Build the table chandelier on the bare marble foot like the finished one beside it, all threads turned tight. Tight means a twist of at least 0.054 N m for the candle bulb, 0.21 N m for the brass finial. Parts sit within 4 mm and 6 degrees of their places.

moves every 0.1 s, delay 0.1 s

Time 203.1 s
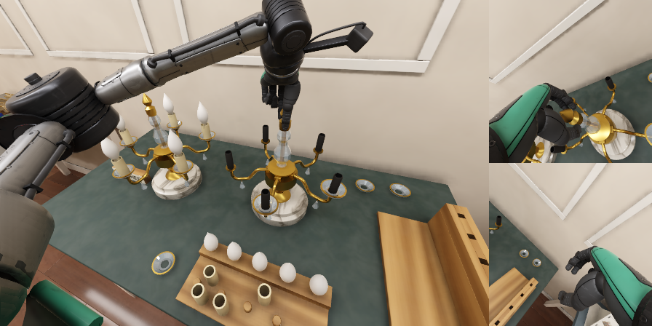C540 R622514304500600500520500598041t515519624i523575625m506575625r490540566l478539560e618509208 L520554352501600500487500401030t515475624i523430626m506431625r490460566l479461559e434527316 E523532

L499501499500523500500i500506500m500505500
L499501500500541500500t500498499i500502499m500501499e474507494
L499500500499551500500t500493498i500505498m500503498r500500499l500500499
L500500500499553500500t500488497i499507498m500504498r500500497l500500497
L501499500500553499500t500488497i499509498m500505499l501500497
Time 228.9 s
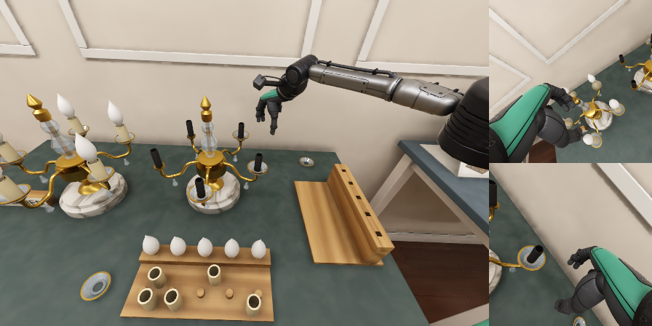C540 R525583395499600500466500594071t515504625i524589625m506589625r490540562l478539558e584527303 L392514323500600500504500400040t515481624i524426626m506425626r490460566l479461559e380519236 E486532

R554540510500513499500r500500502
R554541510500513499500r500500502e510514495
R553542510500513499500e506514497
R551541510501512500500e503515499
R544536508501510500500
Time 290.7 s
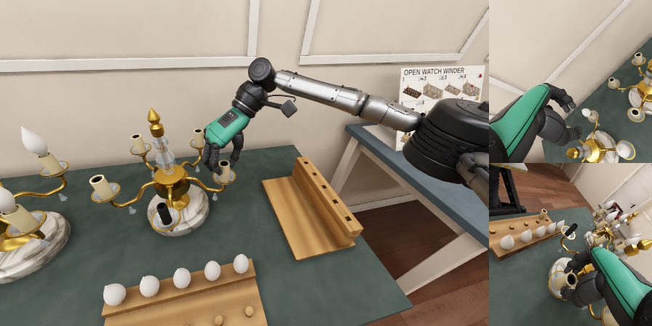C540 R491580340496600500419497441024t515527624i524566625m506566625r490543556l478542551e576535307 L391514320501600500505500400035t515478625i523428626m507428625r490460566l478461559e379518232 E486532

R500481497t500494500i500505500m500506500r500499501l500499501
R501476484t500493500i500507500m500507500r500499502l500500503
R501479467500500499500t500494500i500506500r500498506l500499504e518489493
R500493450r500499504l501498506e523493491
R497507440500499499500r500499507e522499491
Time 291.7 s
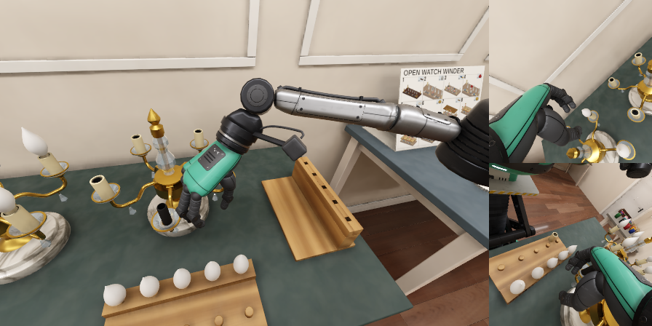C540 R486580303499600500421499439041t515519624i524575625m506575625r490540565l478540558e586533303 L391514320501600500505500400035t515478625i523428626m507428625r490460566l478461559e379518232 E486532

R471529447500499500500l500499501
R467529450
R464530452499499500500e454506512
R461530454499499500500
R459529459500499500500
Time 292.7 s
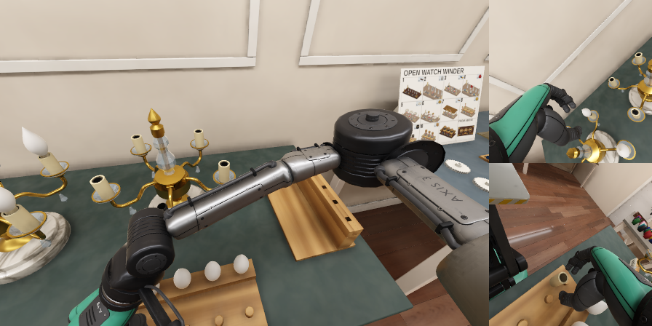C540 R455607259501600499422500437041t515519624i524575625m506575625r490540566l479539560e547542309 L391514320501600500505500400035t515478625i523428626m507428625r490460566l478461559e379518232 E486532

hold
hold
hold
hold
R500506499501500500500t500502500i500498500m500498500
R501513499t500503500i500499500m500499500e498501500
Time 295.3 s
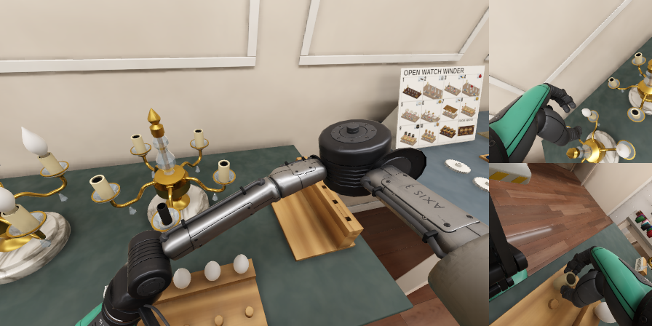C540 R453616258500600500422500437021t516529624i524565625m506565625r490540563l479539557e544545309 L391514320501600500505500400035t515478625i523428626m507428625r490460566l478461559e379518232 E486532

Rr500500497l500500498
hold
R500498500r500501497l500501498
R500491500
R501480500
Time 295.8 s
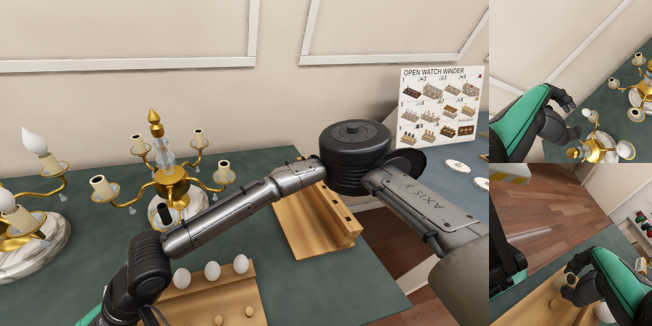C540 R453616258500600500422500437021t515528624i524564625m507564625r490540559l479540553e544545309 L391514320501600500505500400035t515478625i523428626m507428625r490460566l478461559e379518232 E486532

R502466503r500501499l500501498
R502455509e509477503
R504448519e515475503
R506446529501500500500r499501499e520477502
R508448538e523482501
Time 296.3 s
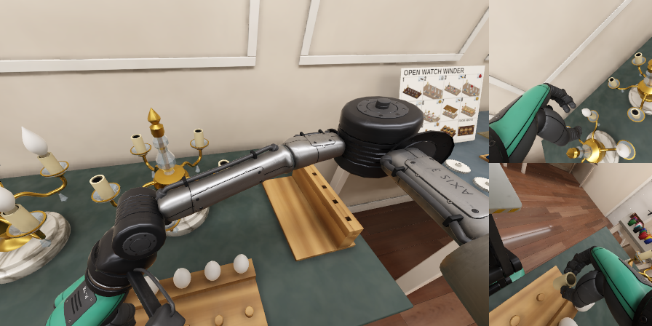C540 R455595263500600501422500437021t515528624i524564625m507564625r490542557l478542551e548537310 L391514320501600500505500400035t515478625i523428626m507428625r490460566l478461559e379518232 E486532

R509451543e521486500
R510455547501499500500e519489499
R510458550e516491499
R511462552e512490498
R511467551501500499500
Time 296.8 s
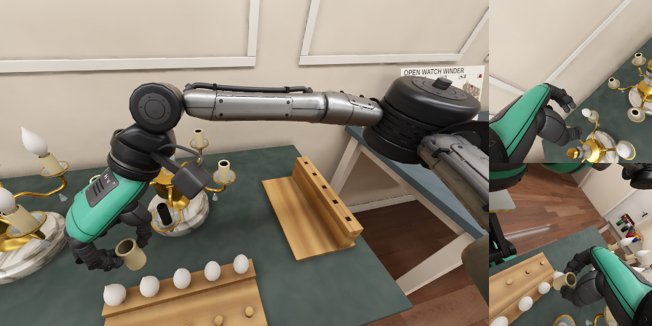C540 R459572287499600502423501437021t515528624i524564625m507564625r490542556l478542551e559529310 L391514320501600500505500400035t515478625i523428626m507428625r490460566l478461559e379518232 E486532

R509473545
R507483535
R505491525
R503497517501500500500
hold
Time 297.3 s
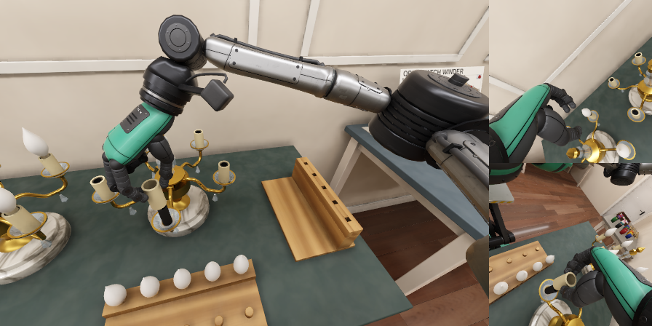C540 R463562305500600503423501437021t515528624i524564625m507564625r490542556l478542551e561528309 L391514320501600500505500400035t515478625i523428626m507428625r490460566l478461559e379518232 E486532

hold
R500500500
R500500500
R500501500
R499505499500500501500
R498510499500500503500
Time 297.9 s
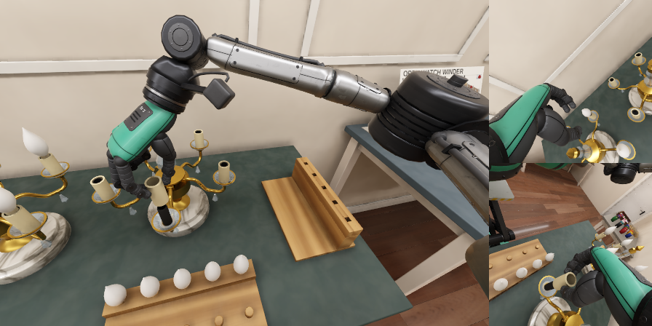C540 R464563307500600503423502437021t515528624i524564625m507564625r490542556l478542551e561528309 L391514320501600500505500400035t515478625i523428626m507428625r490460566l478461559e379518232 E486532

R499510500
R500508500
R500509500e502500500
R500513500
R500517500
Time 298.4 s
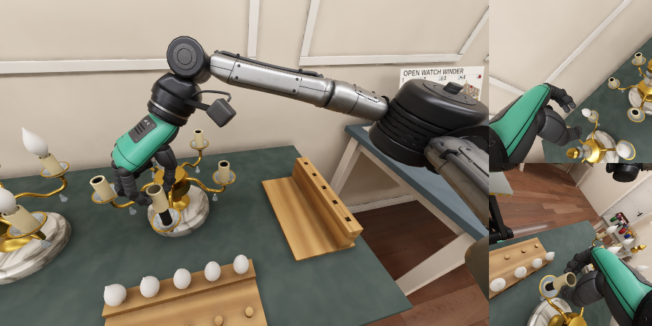C540 R463568307497600503423500437021t515528624i524564625m507564625r490542556l478542551e562530309 L391514320501600500505500400035t515478625i523428626m507428625r490460566l478461559e379518232 E486532

R500520501
R500521501
R500519501
R500515500
R500510500
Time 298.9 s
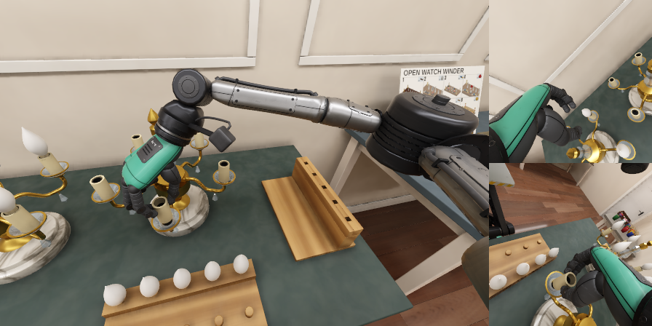C540 R463578308497600503423500437021t515528624i524564625m507564625r490542556l478542551e563535310 L391514320501600500505500400035t515478625i523428626m507428625r490460566l478461559e379518232 E486532

R500505500
hold
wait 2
R500499499500499500500t500506499i500497500m500497499
R500499499500498500500t500501500i500499500m500499500
R500500500500497500500t500499500i500501500m500501500
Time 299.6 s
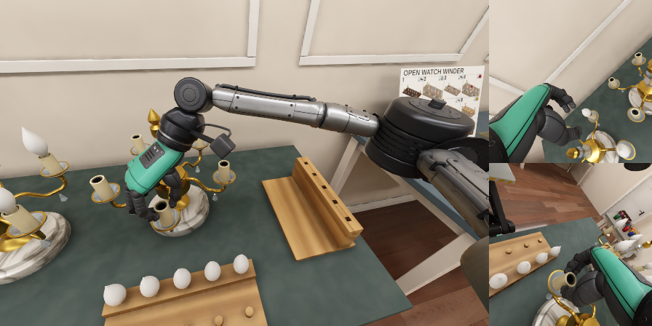C540 R463580308497600504423500436021t515528624i524564625m507564625r490542556l478542551e563536310 L391514320501600500505500400035t515478625i523428626m507428625r490460566l478461559e379518232 E486532

R500499500500497500500t500499500i500502500m500502500
R500491500t500498500i500503500m500502500
R501481499500501500500t500498500i500503500m500503500e500488500
R502473496500509500500t500492500i500508500m500509500r500500503l500499503
R504470492500519500500t500490500i500511500m500512500r500499504
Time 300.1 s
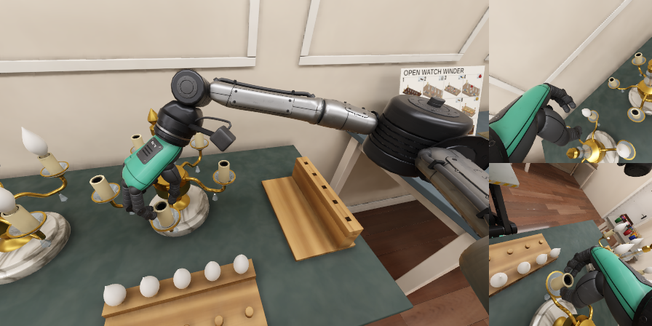C540 R463576307497600503425500434027t515525624i524568626m507567626r490542556l478542551e562534310 L391514320501600500505500400035t515478625i523428626m507428625r490460566l478461559e379518232 E486532

R505475489499528500500r501497504l501498506
R506482487499533500500r500499505
R506489486499535499500t500498500r500500504l500500503e522474492
R506493486499536500500r500501503l500500502e518470490
R506497486499536500500r500500502
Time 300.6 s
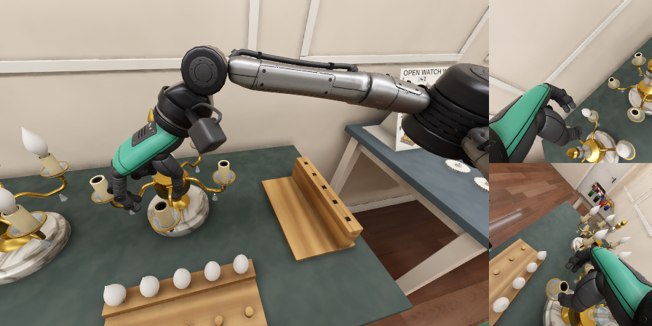C540 R465566303499600504405500470048t515516624i524579626m507579626r490540562l479539557e572523307 L391514320501600500505500400035t515478625i523428626m507428625r490460566l478461559e379518232 E486532

R506498486499536500500r500500502
R506503486498536500500l501500501
R505506487499537501500r500500501
R505512487499537501500
R506516486499537501500e478485500
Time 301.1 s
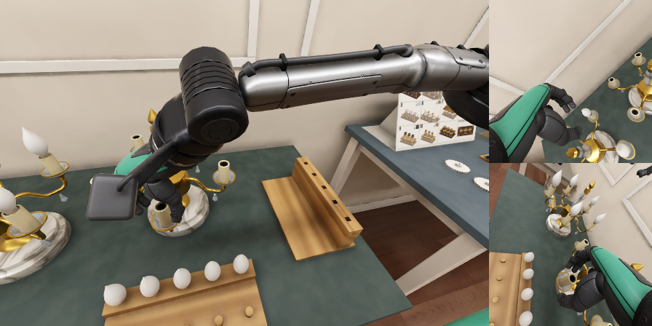C540 R468566295501600502408500539049t515515624i524579626m507579626r490541566l479539559e574511303 L391514320501600500505500400035t515478625i523428626m507428625r490460566l478461559e379518232 E486532

R506525486499536501500e469489502
R506535487499535500500e461496505
R505548489499531500500e456509508
R503557491500524501500e457521510
R502554494500515501500e467524507
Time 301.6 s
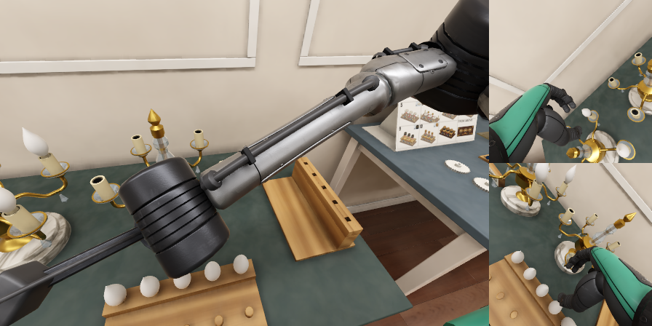C540 R471578289500600500443500582049t515515624i524579626m507579626r490541566l479539559e558509305 L391514320501600500505500400035t515478625i523428626m507428625r490460566l478461559e379518232 E486532

R501542498500507500500e478520505
R501528500e488515503
R501518500e494510502
R501509499e496504500
hold
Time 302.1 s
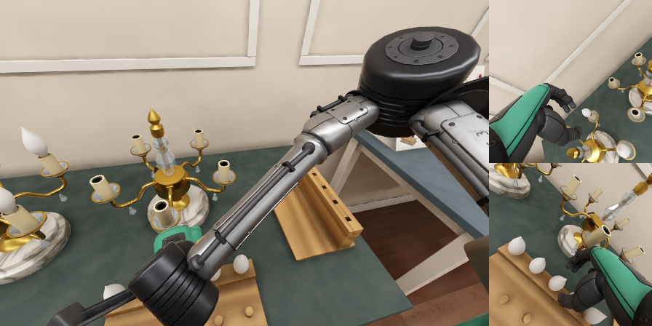C540 R472601287500600500459500591049t515515624i524579626m507579626r490541566l479539559e548518308 L391514320501600500505500400035t515478625i523428626m507428625r490460566l478461559e379518232 E486532

hold
R500500500
R500501500t500503500i500497500m500496500
R499507501t500504500i500498500m500497499
R498515502t500508499i499496499m500495499r500500498l500500498
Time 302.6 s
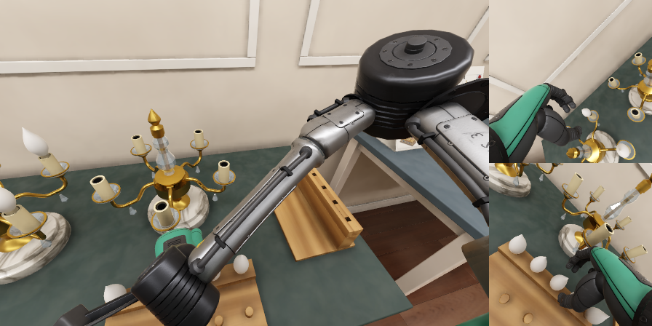C540 R472602287500600500459500591048t515516624i524578626m507578626r490541566l479539559e547518308 L391514320501600500505500400035t515478625i523428626m507428625r490460566l478461559e379518232 E486532

R498521501t500501500i500499500m500499500r500499500l500499500
R499522500t500499500i500499500r500500501l500500501e496521503
R500518500r500500501e499521503
R501512500e503519503
R501506500e501510501
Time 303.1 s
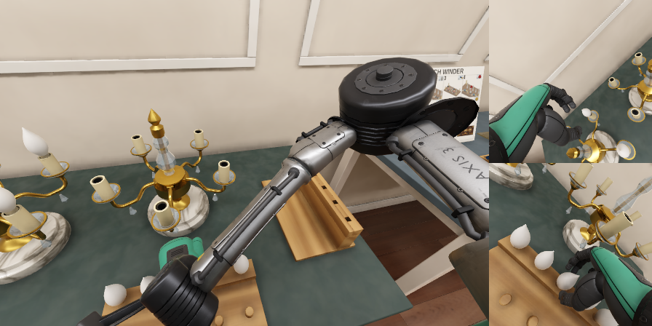C540 R471611288500600500459500591042t515519624i524575625m507575625r490540566l479539560e545526309 L391514320501600500505500400035t515478625i523428626m507428625r490460566l478461559e379518232 E486532

hold
hold
hold
Rt500505500i500494500m500495500
Rt500510500i500490500
Rt500505500i500495500m500494500
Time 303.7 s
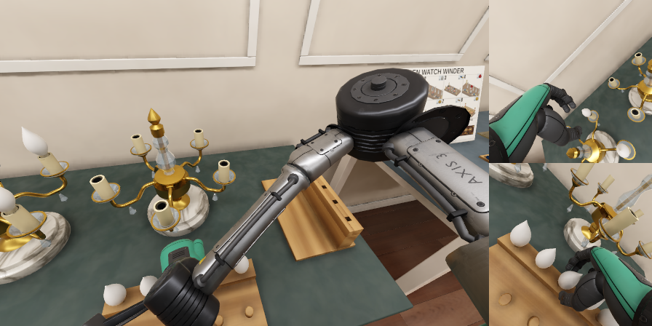C540 R471613288500600500459500591039t515520624i524574625m507574626r490540566l479539560e546528309 L391514320501600500505500400035t515478625i523428626m507428625r490460566l478461559e379518232 E486532

Rt500504500i500495500m500495500
Rt500502499i500497499m500499499
Rt501508499i499495499m500498499r500500498l500500498
Rt501514497i499494498m499495498r500500497
Rt501515496i499493498r500500497l501500497
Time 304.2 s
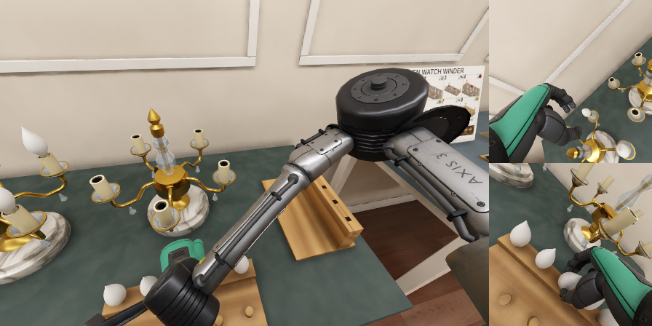C540 R471613288500600500459500591029t515524624i524568625m507569625r490540566l479539559e546528309 L391514320501600500505500400035t515478625i523428626m507428625r490460566l478461559e379518232 E486532

R500495500t501515496i499491498m500493498r500500497
R500487500r500500497l501501498
R500474500r500500497l500500498
R500460499t502514497r500500497l500500498e512478499
R501449501500499500500e516470496
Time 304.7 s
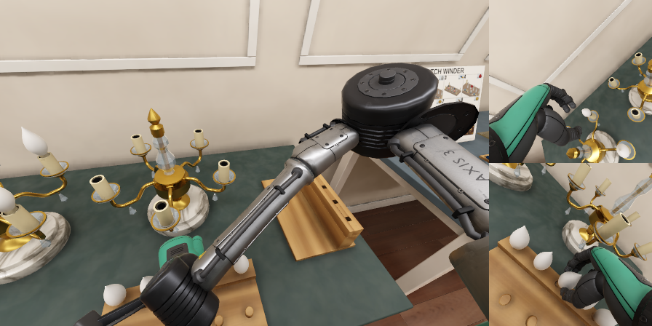C540 R472608287500600500459500591027t515526624i524568626m507569625r490540561l479540555e547526309 L391514320501600500505500400035t515478625i523428626m507428625r490460566l478461559e379518232 E486532

R502441504500495500500r500501497l500501498e525468494
R504438509500488500500e539471492 Le500500500
R507440516500479500500e552479489
R510447523500472500500r499501499l500501498e561490487
R511458527500468500500e558501486
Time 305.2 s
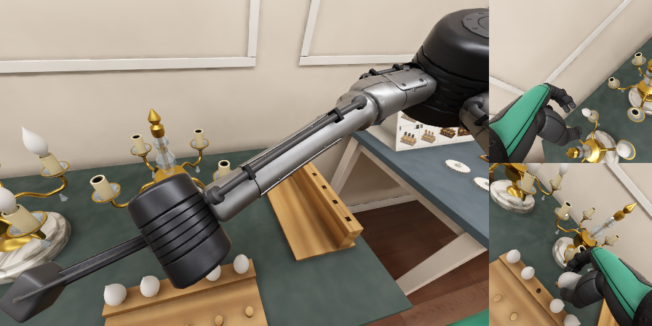C540 R473582290500600500449500586027t515526624i524567625m507568625r490541557l479541553e563512306 L391514320501600500505500400035t515478625i523428626m507428625r490460566l478461559e379518232 E486532

R511467529500466500500e550507486
R511474529501465500500r500501499
R511479529501464500500
R511483529501464500500
R512487529501465500500
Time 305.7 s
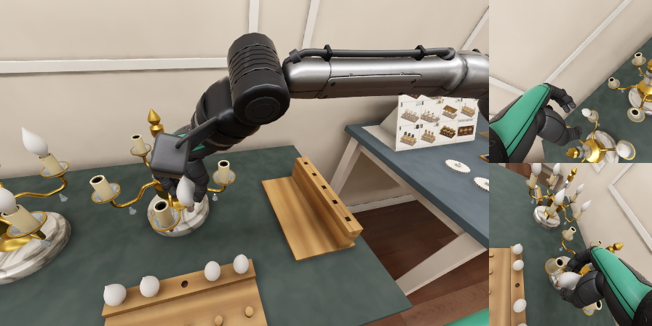C540 R479562306500600501408500538027t515526624i524567625m507568625r490542556l478542551e587516300 L391514320501600500505500400035t515478625i523428626m507428625r490460566l478461559e379518232 E486532

R512490529501465500500
R511492528501464500500
R511493528501464500500e485513510
R511495528501465501500e480509511
R511497529501465501500e474506512
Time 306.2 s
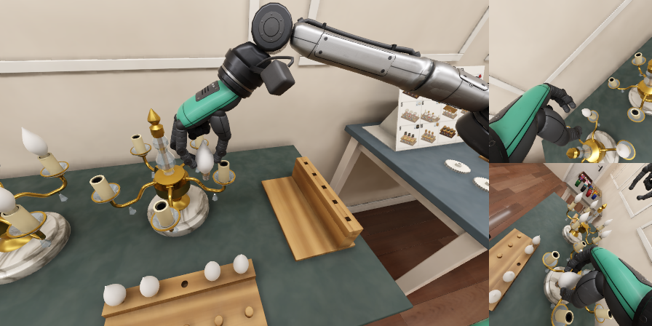C540 R484557319499600501401499483027t515526624i524567625m507568625r490542556l478542551e586524302 L391514320501600500505500400035t515478625i523428626m507428625r490460566l478461559e379518232 E486532

R511499529501465500500
R510500528501465500500
R509503525501469500500
R507504520501475500500
R506505515501482499500
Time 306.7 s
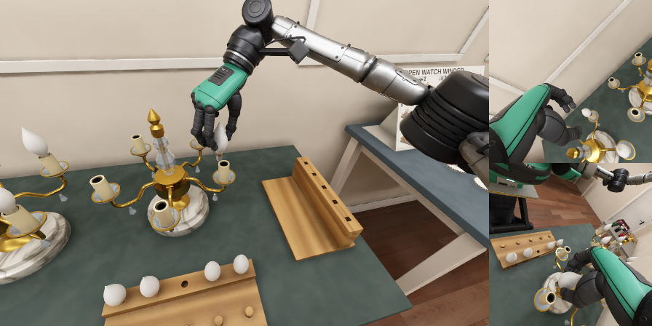C540 R490557335496600500433497426027t515526624i524567625m507568625r490542556l478542551e570527308 L391514320501600500505500400035t515478625i523428626m507428625r490460566l478461559e379518232 E486532

R504506510501488499500
R503505505501493500500
hold
hold
R500499500
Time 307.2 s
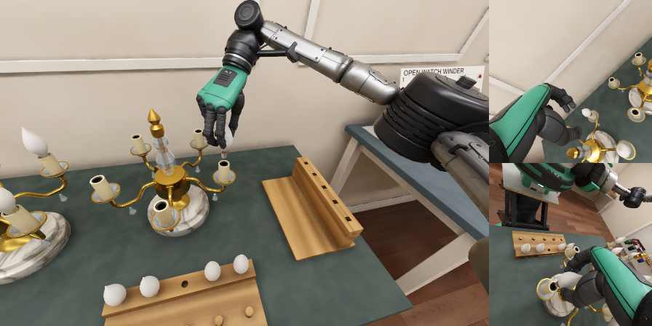C540 R492559339496600500449498414027t515526624i524567625m507568625r490542556l478542551e563528309 L391514320501600500505500400035t515478625i523428626m507428625r490460566l478461559e379518232 E486532

hold
R499503500500500499500
R498509500501500497500e496498501
R498512500
R499509500
R500507500
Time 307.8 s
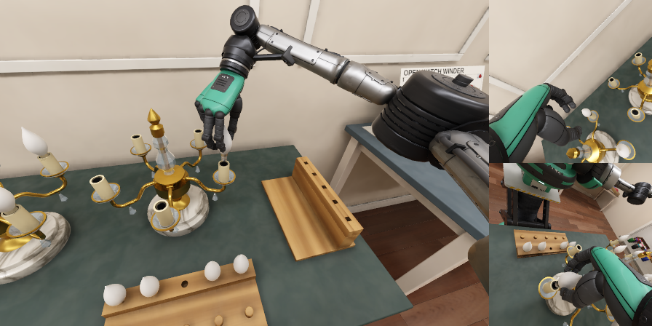C540 R491562340499600501449500414027t515526624i524567625m507568625r490542556l478542551e562528309 L391514320501600500505500400035t515478625i523428626m507428625r490460566l478461559e379518232 E486532

R500506500
R500507500
R500507500
R500506500
hold
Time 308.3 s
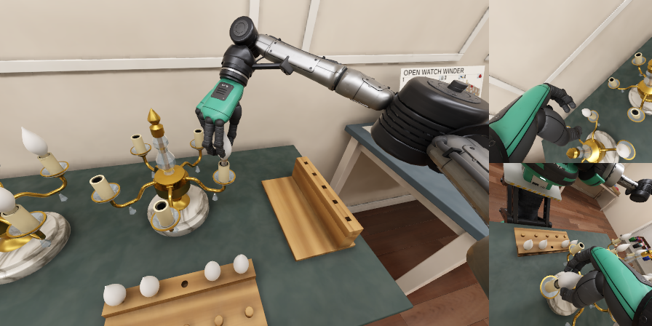C540 R491566340499600501449500414027t515526624i524567625m507568625r490542556l478542551e563530309 L391514320501600500505500400035t515478625i523428626m507428625r490460566l478461559e379518232 E486532

hold
hold
R500500500499520500500
R500500499499540500500e540500493
R501500499499550500500
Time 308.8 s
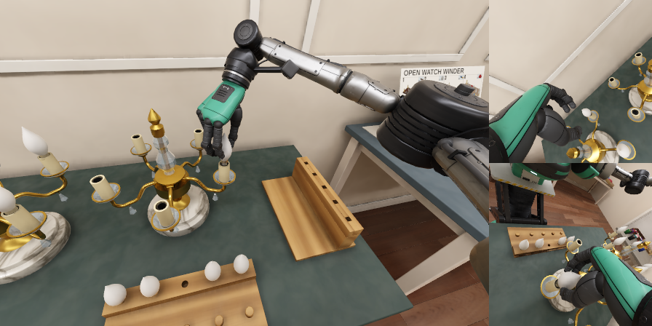C540 R491567340499600501441500419027t515525624i524567625m507568625r490542556l478542551e566531309 L391514320501600500505500400035t515478625i523428626m507428625r490460566l478461559e379518232 E486532

R501500499498550500500
R500500499498550501500e540493484
R500500499499550501500
R500500499499550500500
R500501499499550500500
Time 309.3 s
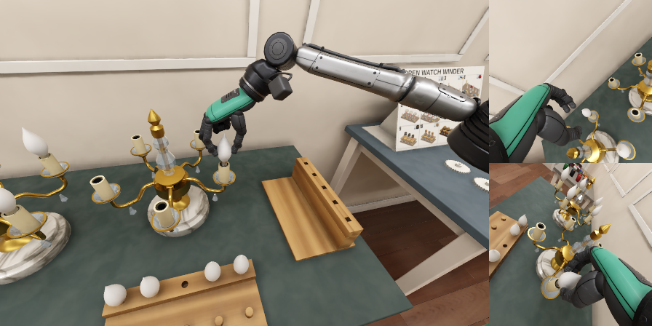C540 R491567340499600499400500503027t515526624i524567625m507568625r490542556l478542551e587528302 L391514320501600500505500400035t515478625i523428626m507428625r490460566l478461559e379518232 E486532

R500501499499550500500e510481491
R500501499499550500500
R500501499499551500500
R500501500499551499500t503515496m499494499r500501500
R500501500499551499500e474482509
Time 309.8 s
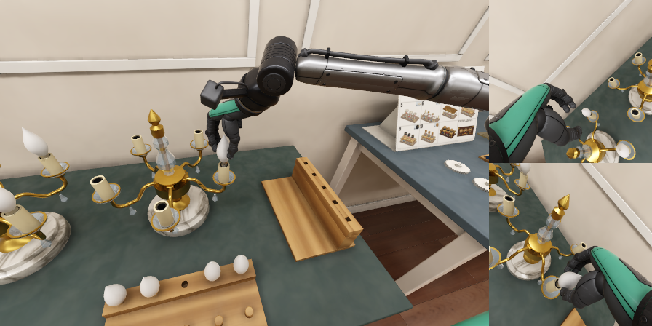C540 R491567339497600498440500580027t514526624i524567625m507568625r490542556l478542551e591520298 L391514320501600500505500400035t515478625i523428626m507428625r490460566l478461559e379518232 E486532

R500501500499547499500
R500501500500531499500
R500501500500513499500
hold
hold
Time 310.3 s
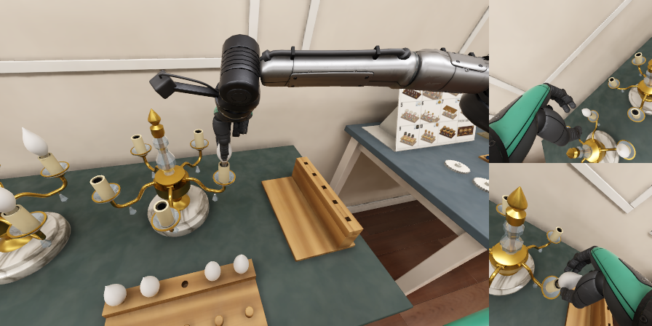C540 R491567339496600498490501599027t515526624i524567626m506568626r490543556l478542551e581514302 L391514320501600500505500400035t515478625i523428626m507428625r490460566l478461559e379518232 E486532

R500501500499499499500t502511497i499493498m500496498
R500501500499497499500t500504499i500498499m500499499
R500501500500497499500t500499500i500501500m500501500
R500501500500497499500t500499500i500501500
Rt500498500i500502500m500502500
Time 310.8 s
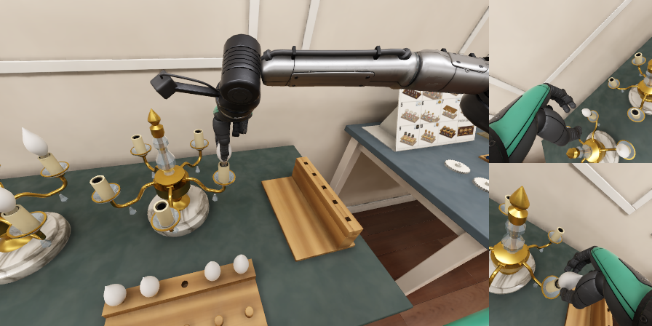C540 R491567339496600498487502599030t515524624i524569625m506569625r490543556l478542551e581514302 L391514320501600500505500400035t515478625i523428626m507428625r490460566l478461559e379518232 E486532

Rt500498500i500502500m500503500
Rt500495500i500506500m500506500r500499501l500499501
R501499500i500505500m500504500r500500503
Rt500497500i499503500r500499504l501498505
Rl501499504
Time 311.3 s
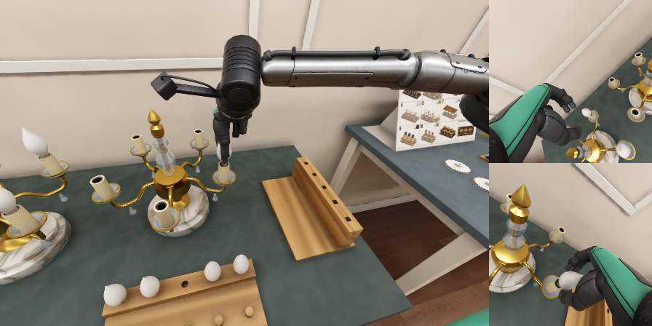C540 R491567339497600497485502599041t515519624i524575625m506575625r490543558l478540552e581515302 L391514320501600500505500400035t515478625i523428626m507428625r490460566l478461559e379518232 E486532

R500499500502500500500r500498506
R500498501503496500500l500501503
R501499500503477500500m501499500r500498503e519505493
R501499500502457500500r500500502l500500502
R502500499501448500500
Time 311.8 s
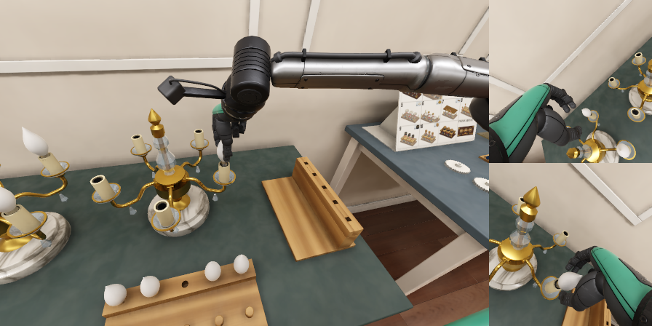C540 R491567340498600500466499594041t515519624i523575625m506575625r490540565l478540558e584515301 L391514320501600500505500400035t515478625i523428626m507428625r490460566l478461559e379518232 E486532

R502499500501448500500l500499501e521514492
R501499500502449500500
R499499501502449501500
R499500501501448501500l501500501e491526510
R500500501501445500500
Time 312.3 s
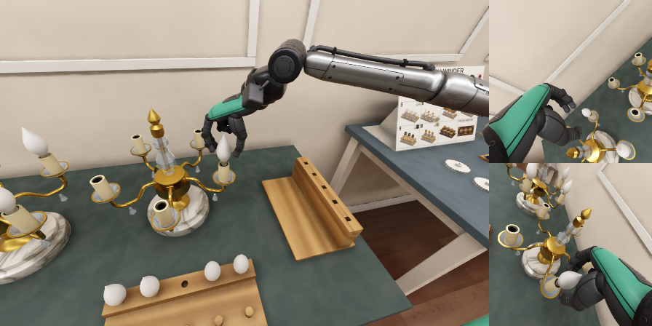C540 R491567340498600500405498530041t515519624i523575625m507574625r490540566l478539559e593523298 L391514320501600500505500400035t515478625i523428626m507428625r490460566l478461559e379518232 E486532

R501500500501443500500
R500499500502442500500
R500500500502442500500e451505518
R499500500501442500500e445496515
R499499500501452500500
